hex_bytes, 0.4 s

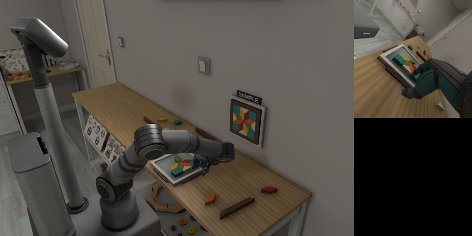R 59 699 908, -11 98 18, -54 -21 81, 24, tips 13 14 104, 13 65 105, 5 37 62. Base. Camera 764, -2 44 90, 100 5 0

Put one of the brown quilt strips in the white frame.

7A23977278F27DF86AB3B800800800800800800800800800800800800
